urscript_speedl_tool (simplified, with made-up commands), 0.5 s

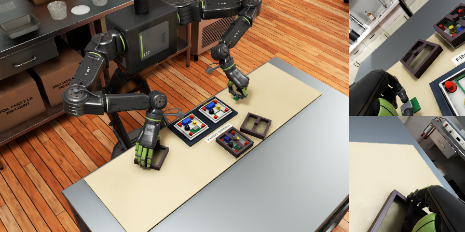R -87 1083 846, 0 100 0, -34 0 -94, 96, tips 15 -13 123, 21 106 124, 3 106 126, -13 105 122, -28 100 105. L 287 1063 1156, 12 99 -2, -73 10 68, 4, tips 18 -33 106, 18 -58 108, 6 -45 64, -10 -42 58, -22 -41 52. Base. Camera 1122, 0 72 70, 100 0 0

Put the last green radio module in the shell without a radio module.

right: speedl(in_tool([-0.001, 0.001, 0.000, 0.00, 0.00, 0.00]), a=5)
right: rq_move(19)
right: set_thumb([0.000, 0.000, 0.000])
right: set_index([0.000, 0.000, 0.000])
right: set_middle([0.000, 0.000, 0.000])
right: set_ring([0.000, 0.000, 0.000])
right: set_little([0.000, 0.000, 0.000])
left: speedl(in_tool([0.199, 0.012, -0.002, 0.08, -0.02, 0.20]), a=5)
left: rq_move(254)
left: set_thumb([0.000, 0.000, 0.000])
left: set_index([0.000, 0.000, 0.000])
left: set_middle([0.000, 0.000, 0.000])
left: set_ring([0.000, 0.000, 0.000])
left: set_little([0.000, 0.000, 0.000])
set_base([0.000, 0.000, 0.000])
